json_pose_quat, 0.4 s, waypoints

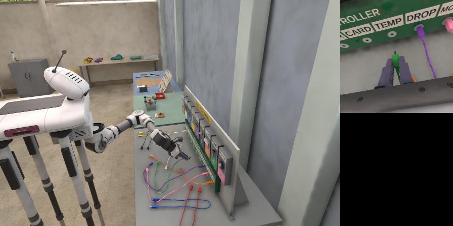R 756 -178 86, 70 -10 -71, -14 -99 0, 13. Base. Camera 375 -1157 879, 26 87 -42, 95 -30 -4
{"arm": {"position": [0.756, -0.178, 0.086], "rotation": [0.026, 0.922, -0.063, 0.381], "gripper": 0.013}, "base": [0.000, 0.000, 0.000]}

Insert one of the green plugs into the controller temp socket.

{"arm": {"position": [0.789, -0.180, 0.068], "rotation": [0.023, 0.921, -0.064, 0.383], "gripper": 0.000}}
